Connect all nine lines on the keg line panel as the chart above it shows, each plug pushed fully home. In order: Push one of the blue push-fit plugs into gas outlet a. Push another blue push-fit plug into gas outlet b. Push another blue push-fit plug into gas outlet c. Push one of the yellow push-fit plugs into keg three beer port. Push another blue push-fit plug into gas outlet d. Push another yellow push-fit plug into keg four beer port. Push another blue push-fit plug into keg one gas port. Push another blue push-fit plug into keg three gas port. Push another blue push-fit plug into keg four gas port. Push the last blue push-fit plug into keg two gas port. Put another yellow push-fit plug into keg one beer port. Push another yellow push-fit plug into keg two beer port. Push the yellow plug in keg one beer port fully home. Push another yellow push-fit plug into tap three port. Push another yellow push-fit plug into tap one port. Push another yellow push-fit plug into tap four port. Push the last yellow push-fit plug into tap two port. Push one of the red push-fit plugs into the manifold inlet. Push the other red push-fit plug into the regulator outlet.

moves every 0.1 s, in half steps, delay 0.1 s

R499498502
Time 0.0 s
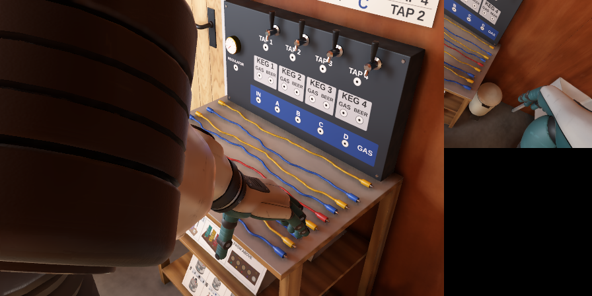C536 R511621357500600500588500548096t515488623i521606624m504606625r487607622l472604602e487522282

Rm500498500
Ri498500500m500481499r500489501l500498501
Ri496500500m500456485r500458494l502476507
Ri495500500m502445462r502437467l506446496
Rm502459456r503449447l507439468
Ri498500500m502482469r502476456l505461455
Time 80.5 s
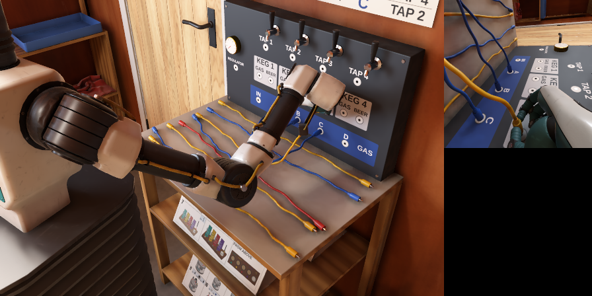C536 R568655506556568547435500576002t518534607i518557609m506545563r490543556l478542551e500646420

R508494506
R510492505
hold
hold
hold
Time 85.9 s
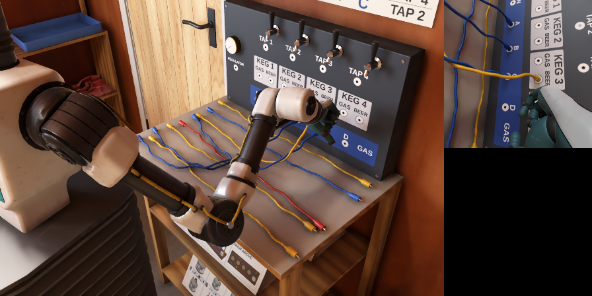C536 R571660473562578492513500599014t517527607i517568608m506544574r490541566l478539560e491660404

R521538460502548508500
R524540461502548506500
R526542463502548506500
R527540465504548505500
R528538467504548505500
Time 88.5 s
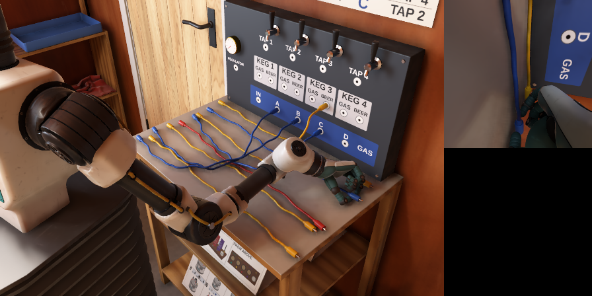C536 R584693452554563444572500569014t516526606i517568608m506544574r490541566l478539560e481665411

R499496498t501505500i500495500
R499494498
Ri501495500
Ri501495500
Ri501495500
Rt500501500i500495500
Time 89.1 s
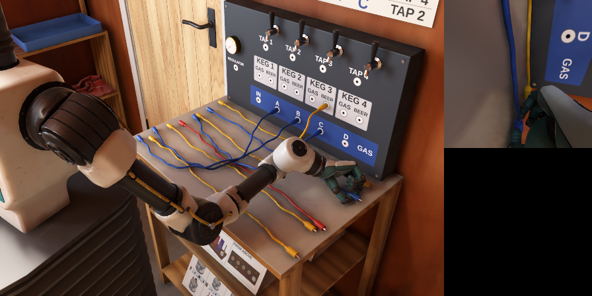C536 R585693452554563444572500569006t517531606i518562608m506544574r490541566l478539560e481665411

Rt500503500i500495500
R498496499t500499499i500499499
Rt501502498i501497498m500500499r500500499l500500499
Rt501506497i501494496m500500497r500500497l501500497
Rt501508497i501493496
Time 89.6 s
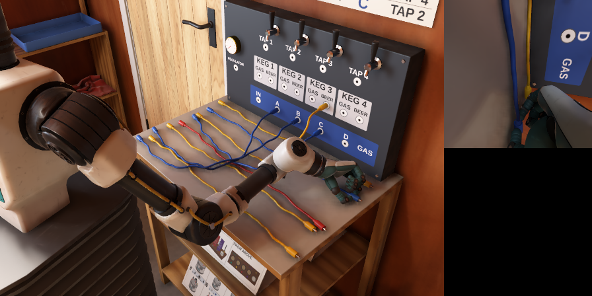C536 R585693452554563444572500569004t518532606i519559608m506544574r490541566l478539559e481665411

Rt500506498i501494497m500500497r500500497l501501497
Rt500504498i501496498m500500497r500500497l501501497
R498486499t500506497i501494497m500500497
R498468499t500507497i501492497m500500497r500500497l500500498
R498450501500494500500m500500497l500500498
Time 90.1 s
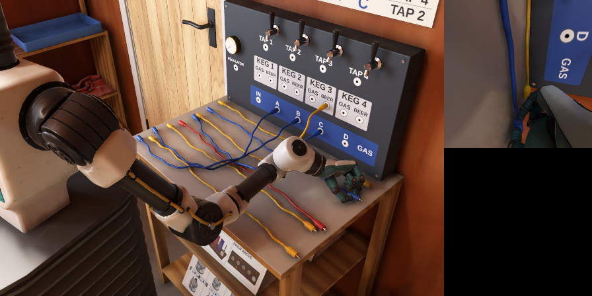C536 R585692451554563444572500569003t518533606i518559608m506544569r490540561l479540554e481665411

R497442505500482500500m500500497r500501497l500500498
R494448508500468500500i502492496m500500497l500501498
R493462511500458500500
R493472512501454502500t501508495i502491495m500501498r500501498
R493476512501452502500t501510494i501490494m500501498l500501499
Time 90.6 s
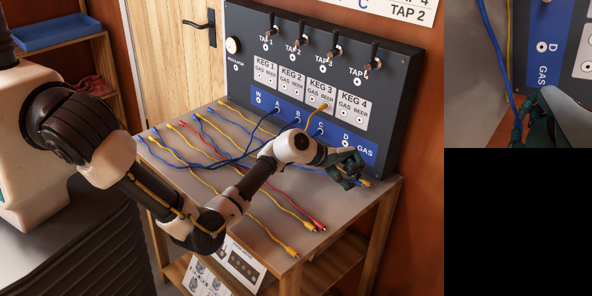C536 R584681454566563459552501586003t518533607i519558608m506544564r490541557l479541552e483665401

R494476514502450501500t501512494i501488493
R491478513502450501500t501514493i502487492r499501499
R491476513502450501500t501515491i503485491
R493478512501450502500t501517490i503484490
R496480514501450502500t502516491
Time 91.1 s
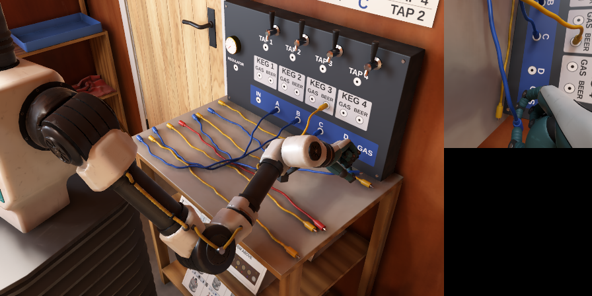C536 R583676459577564491512500599002t516534606i521558608m506545563r490543556l478542551e489661386

R496484514501450502500
R494488516501450502500t504516490i503484489
R494490516500450500500
R495492518501450502500
R495494525501450502500
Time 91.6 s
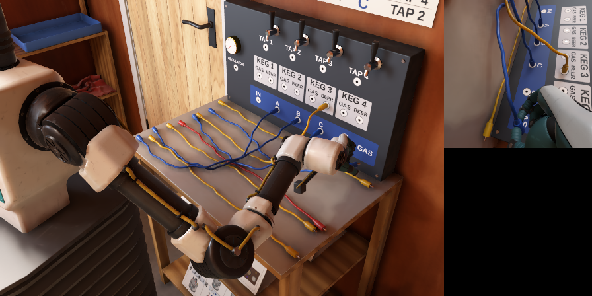C536 R582674464575564519474501597003t518533607i518558608m506545563r490543556l478542551e496654378

R490496536501450502500
R483498553500450500500
R480500571500454500500
R482506585501464502500
R489512583501478502500
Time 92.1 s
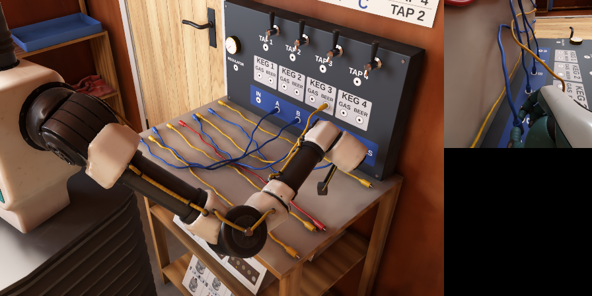C536 R579675477561564547438500579003t519533607i518557608m506545563r490543556l478542551e503649387

R500516569500496500500t500513492i503488493
R505514544i503487492
R501506518500506500500t500515491i501486491
Rt502513493i499487492
Rt502509495i501490494m500501499r500501499
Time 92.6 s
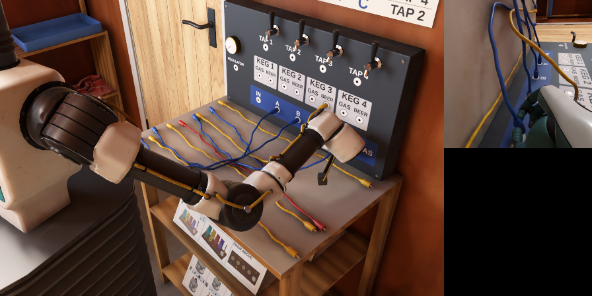C536 R579678490559564549436500577003t517534607i519558608m506545563r490543556l478542551e502649405

Rt502507496i502492496
hold
hold
Rm500499501
hold
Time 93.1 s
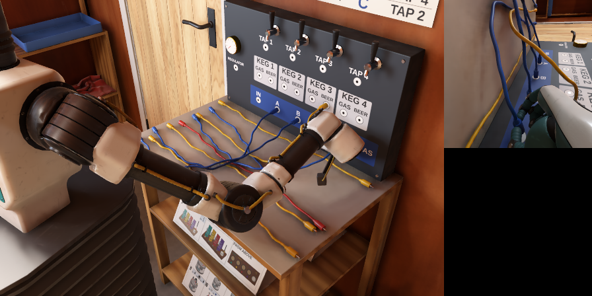C536 R579678489559564549436500577003t518533607i519558608m506546562r490543555l478542551e502649404

R498496501498498501500t501510494i501490494
R502498501493496506500t501512493i502488493
R506498505490496509500
R504496507
R504496507
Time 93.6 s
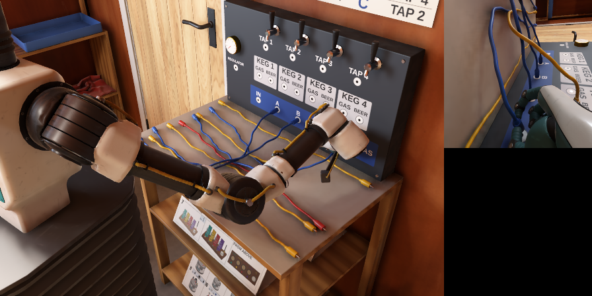C536 R580679490555569547434500575001t517534606i525556608m506545563r490543555l478542551e504646409

R504496505
R506492505t503510495
R507490504
R507488504
Rt503511495i496488492
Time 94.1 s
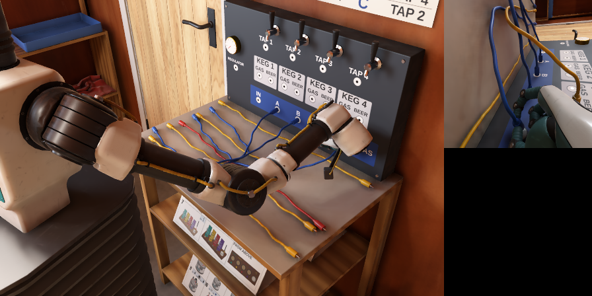C536 R582678491554569547434500575001t517535605i525557608m506545563r490543555l478542551e505644412

Rt504514493i497485489
Rt504516491i498482487
Rt504518489i503478484
Rt503521487i505477483
Rt502523485i505475480
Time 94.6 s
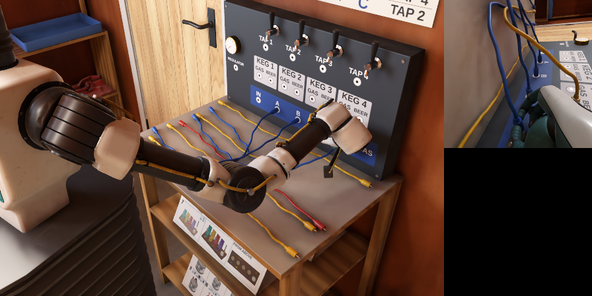C536 R581678492554569548434500575002t520535605i519559609m506545563r490543555l478542551e505644413

hold
R505494494
R499494490t502523486
R493494485
R484494488t501522486i506476481
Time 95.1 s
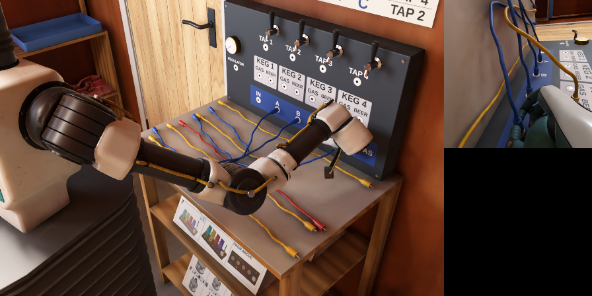C536 R582678491555569547434501575002t521535606i518559609m506545563r490543555l478542551e505644411

R485494492t500518489i505479485m500501499l500501499
Rt499514492i504483489m500501498r500501499
Rt498510495i503487492
hold
Rt498510495m500500501
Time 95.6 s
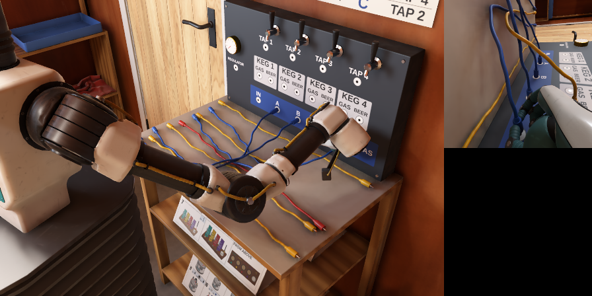C536 R580678489555569547434501575003t521534606i518558609m506546561r490544555l478543550e504646408

hold
Rt498510495r500499501l501499501
hold
R498496501502502499500
R500498500
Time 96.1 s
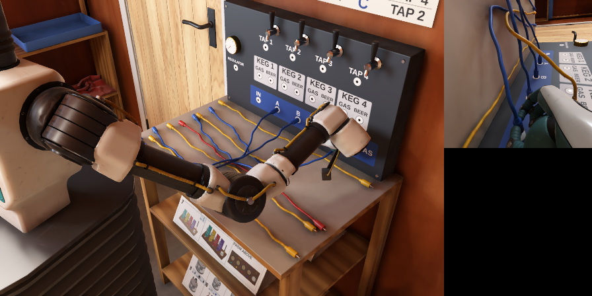C536 R580678490555569547434500575003t520534606i518558609m506546562r490543556l478542551e504646408

R503498503502502499500
R506496505
R506494507
R506494507
R506490507
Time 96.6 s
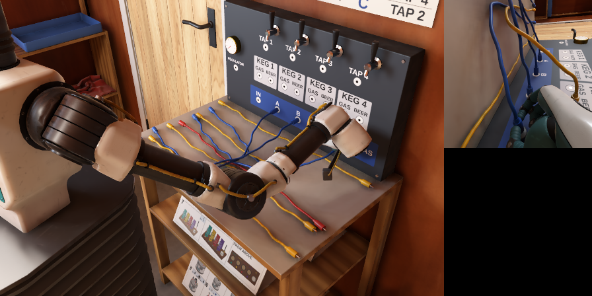C536 R582678491555568548435500576003t520534606i518558609m506546562r490543556l478542551e504645410

R507492504
R507490502t498512493i503484489m500499501
Rt499515492i504482488
Rt500518490i504480486
Rt500520488i504478483
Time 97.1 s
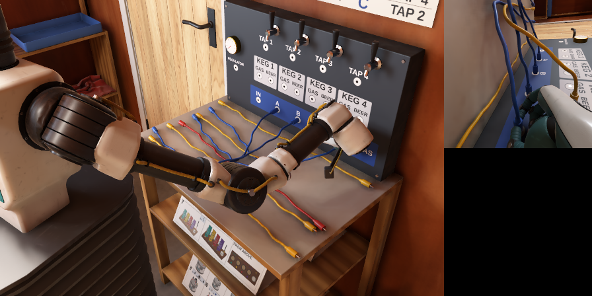C536 R583678492555569548435499576003t519534606i519558608m506545563r490543556l478542551e505644412

Rt501523486i505476481
Rt501524485i505476480
R504494501499498498500i505476480
R507496502500492500500
R509496503506490505500
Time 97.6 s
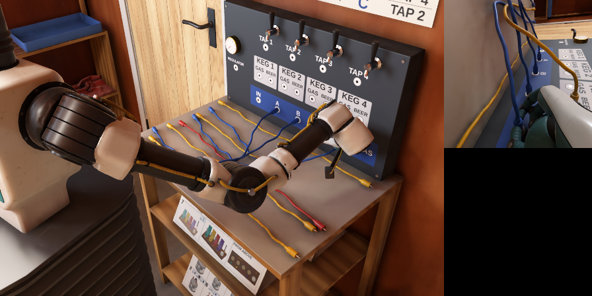C536 R583678491554569549433500575002t519534606i519558608m506545563r490543556l478542551e506643413

R509494503514490511500
R509494503519494513500
R509492503521496513500
R508492506509498503500
R508492506494498493500
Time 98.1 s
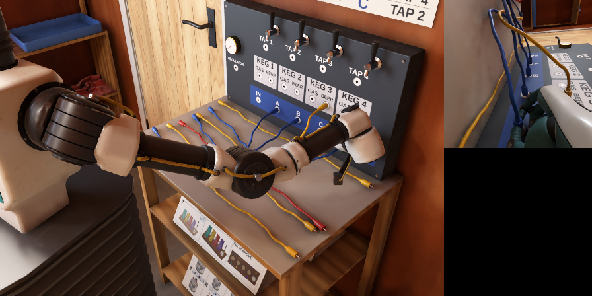C536 R583678492545567560430485570002t519534606i519558608m506545563r490543556l478542551e510635416

R509492508483496484500t502524484i505476483
R511492509482496482500
R514492511488496487500
R516492512494498493500
hold
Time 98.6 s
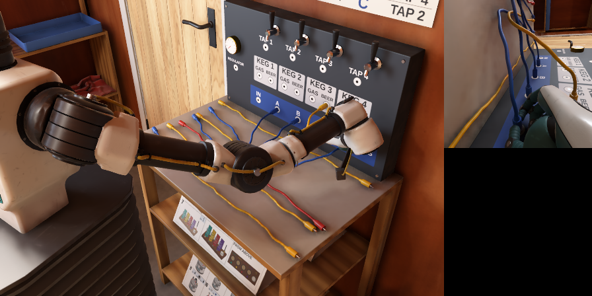C536 R584678493549569554426499567002t522534606i518558608m506545563r490543556l478542550e509633420

R508494506499500498500
R508494506
hold
hold
R504496501498510501500
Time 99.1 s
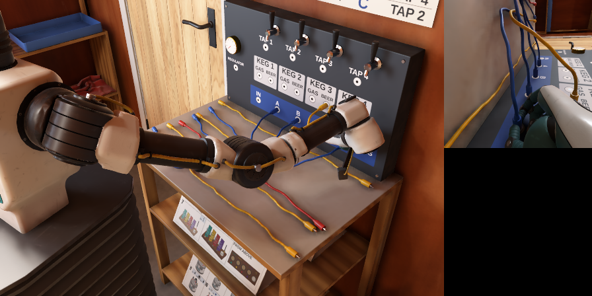C536 R585678493549568555426500567002t522535606i518558608m506545563r490543556l479542550e510633420

R497496497498516501500
R494496495
R492496494
R494496493499502502500
Rt500524482i506476480
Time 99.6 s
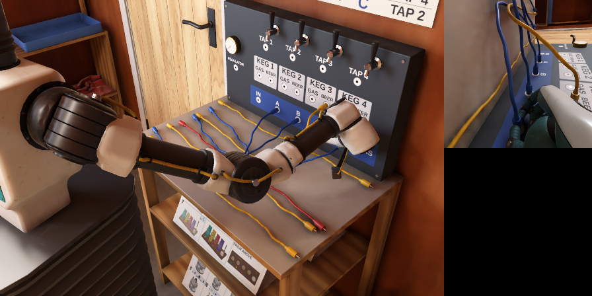C536 R584678493553567552430500572002t521535607i518558609m506545563r490543556l478542550e507640415

hold
hold
R497496497t500513492i503486491
R499494498t500499500i500499500
Rt500498500i500502500
R499488498t500495502i499504500
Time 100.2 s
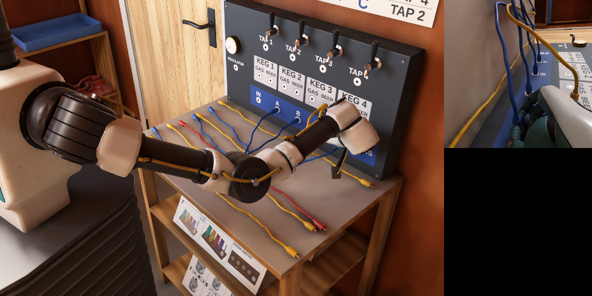C536 R584678493553568551431500572004t521533607i518559610m506545563r490543556l478542551e507639416

R491474490t499490500i499510499m500499503r500499502l500499502
R480458481498502501500t498493499i499509498m500500506r500497503l500498506
R467448468499510502500t497497499i499506499m500500506r500498506l500498504
R461446462499520502500t498500499i500500499m500500506r500499503l501498504
R466464458497532503500m500499505r500500502l501499503
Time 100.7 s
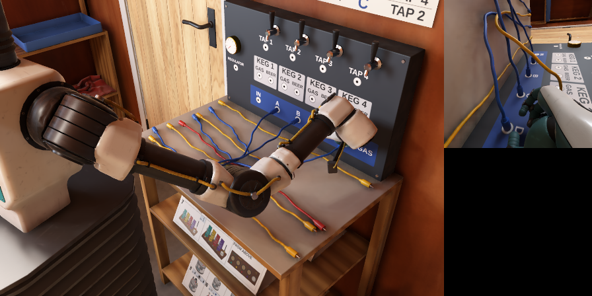C536 R581670488554569548434500575016t518526607i517569608m506544569r490540561l478539555e506643409

R477484459495540506500t499500500m500499504r500500502
R484498461496546507500
R487498462498548507500r500500502l500500502
R488498462500548506500m500500501r500500502
R491500463498548507500r500500502
